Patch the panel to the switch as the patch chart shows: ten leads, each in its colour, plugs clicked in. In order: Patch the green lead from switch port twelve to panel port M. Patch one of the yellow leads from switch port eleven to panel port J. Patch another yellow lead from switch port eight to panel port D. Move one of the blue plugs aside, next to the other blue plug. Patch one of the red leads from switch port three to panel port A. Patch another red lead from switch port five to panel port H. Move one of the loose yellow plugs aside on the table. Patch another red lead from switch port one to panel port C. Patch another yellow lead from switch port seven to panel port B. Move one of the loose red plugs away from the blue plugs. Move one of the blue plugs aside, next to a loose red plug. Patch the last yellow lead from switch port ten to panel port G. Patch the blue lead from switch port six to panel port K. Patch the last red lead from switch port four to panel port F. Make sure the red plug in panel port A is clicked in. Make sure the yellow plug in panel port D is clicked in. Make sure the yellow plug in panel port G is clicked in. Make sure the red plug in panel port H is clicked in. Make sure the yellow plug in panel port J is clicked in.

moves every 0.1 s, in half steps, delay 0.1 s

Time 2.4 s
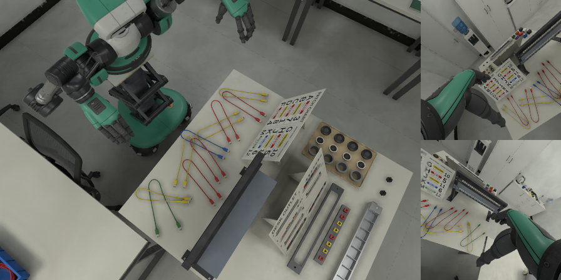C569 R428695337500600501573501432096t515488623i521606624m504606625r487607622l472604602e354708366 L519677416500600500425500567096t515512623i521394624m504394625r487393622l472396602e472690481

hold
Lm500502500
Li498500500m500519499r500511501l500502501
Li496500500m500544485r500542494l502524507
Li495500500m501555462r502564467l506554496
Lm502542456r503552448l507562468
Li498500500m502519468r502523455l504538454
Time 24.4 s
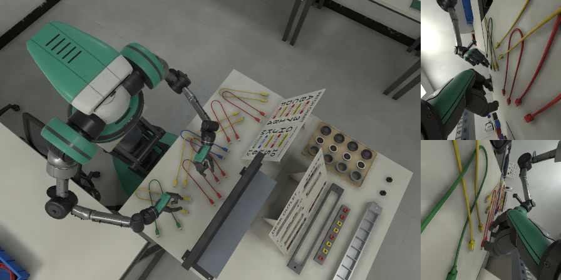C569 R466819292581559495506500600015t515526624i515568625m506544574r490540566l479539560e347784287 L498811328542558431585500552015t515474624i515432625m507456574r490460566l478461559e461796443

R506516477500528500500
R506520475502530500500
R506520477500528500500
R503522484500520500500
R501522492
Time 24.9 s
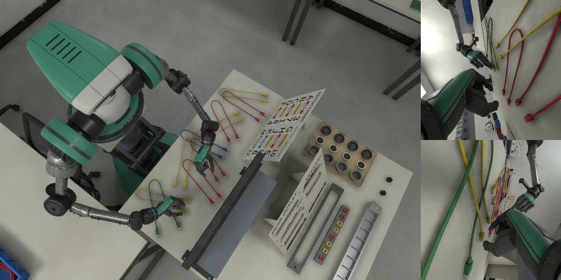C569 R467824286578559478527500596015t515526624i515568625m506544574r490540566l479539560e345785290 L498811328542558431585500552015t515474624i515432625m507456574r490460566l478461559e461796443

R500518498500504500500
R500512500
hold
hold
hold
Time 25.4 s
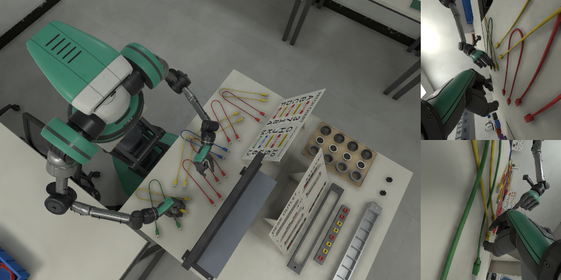C569 R467827286577559476530500595015t515526624i515568625m506544574r490540566l479539560e344786291 L498811328542558431585500552015t515474624i515432625m507456574r490460566l478461559e461796443

Rt500505500i500495500
hold
Ri500495500
Rt500504500i500495500
Ri500495500
Rt500503500i500495500
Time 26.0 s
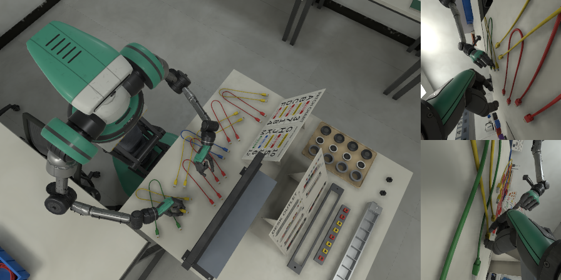C569 R467827286577559476530500595006t515531624i515562626m506544574r490540566l479539560e344786291 L498811328542558431585500552015t515474624i515432625m507456574r490460566l478461559e461796443

Rt500504500i501495500
Rt500499500i500499500
Rt501506498i501493497m500500499r500500499l500500499
Rt501513495i502486494m500500497r500500497l501500497
Rt502519494i503482493
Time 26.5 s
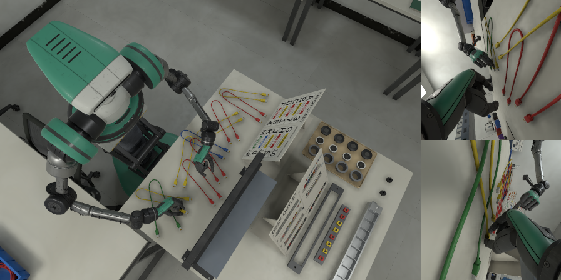C569 R467827286577559476530500595003t515533624i516558625m506544574r490540566l478539559e344786291 L498811328542558431585500552015t515474624i515432625m507456574r490460566l478461559e461796443

Rt502518494i503484494m500500497r500500497l501501497
R500498500m500500497r500500497l501501497
R500494500m500500497
R498486498500502500500m500500497r500500497l500500498
R495476493500504500500
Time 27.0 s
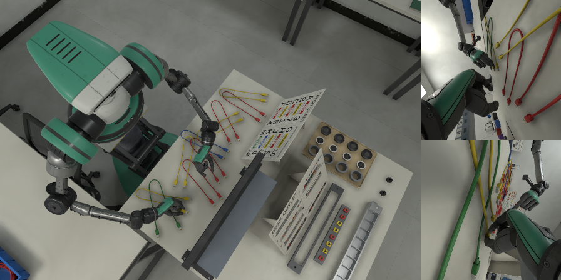C569 R467826286577559476530500595002t515534624i517557625m506544569r490540561l479540555e344786291 L498811328542558431585500552015t515474624i515432625m507456574r490460566l478461559e461796443

R489468482500510500500m500500497r500501497l500500498 L498498498
R481464468500516500500 L495500493
R471466457500522500500 L487500480502500500500
R460468445500528500500m500500497r500501498l500501499 L476502460
R453472440500532500500 L462502437502502500500e494512448
